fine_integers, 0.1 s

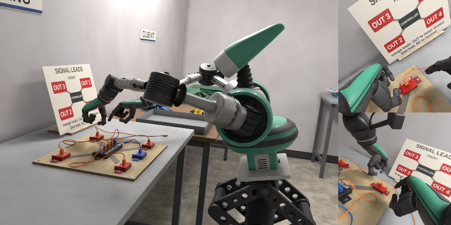R 610 -17 75, 26 40 -88, 92 19 36, 7, tips 21 46 105, 15 92 127, 6 43 74, -10 40 66, -21 40 59. L 672 94 76, -1 -16 -99, -100 5 0, 12, tips 18 -28 107, 17 -66 108, 6 -44 74, -10 -40 66, -22 -39 59. Base. Camera 39 1367 419, 24 -95 -19, -96 -26 8
61030,-1713,7523,-18253,-23938,-7594,688,2061,4577,10547,1536,9187,12695,623,4343,7418,-970,4034,6601,-2135,3957,5932,67192,9375,7639,20859,-21865,1604,1175,1763,-2804,10656,1734,-6599,10780,643,-4359,7408,-974,-4041,6596,-2174,-3943,5919,0,0,0

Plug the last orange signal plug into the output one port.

58760,-3752,7547,-19909,-22781,-6838,2340,1737,2787,10665,1501,8738,12018,626,4351,7380,-970,4033,6609,-2138,3915,5924,65908,9146,9558,21511,-20018,1262,1204,1755,-2792,10657,1723,-6588,10771,640,-4380,7350,-974,-4042,6610,-2160,-3944,5924,0,1,-3
